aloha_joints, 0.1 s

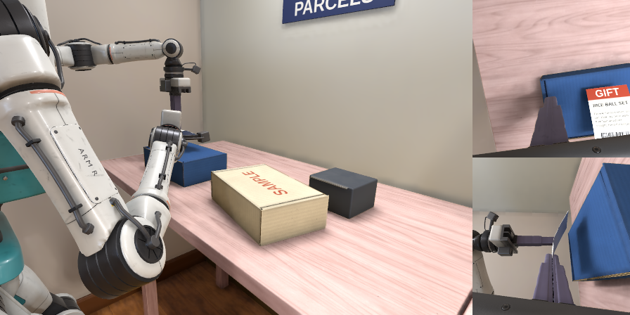R joints 11 31 -36 123 46 -25 85, 470 28 951, 59 81 -8, -15 1 -99, 0. L joints 94 24 -87 68 91 -95 41, 571 159 937, 0 0 -100, -4 -100 0, 0. Torso joints 325. Base. Camera -12 -723 1110, 68 68 -27, 71 -71 1
[1.635, 0.424, -1.525, 1.186, 1.595, -1.657, 0.719, 0.00, 0.199, 0.532, -0.634, 2.142, 0.804, -0.438, 1.488, 0.00, 0.325, 0.000, 0.000, 0.000]

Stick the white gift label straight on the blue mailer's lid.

[1.635, 0.425, -1.525, 1.186, 1.595, -1.656, 0.719, 0.00, 0.199, 0.522, -0.637, 2.140, 0.795, -0.446, 1.489, 0.00, 0.325, 0.000, 0.000, 0.000]
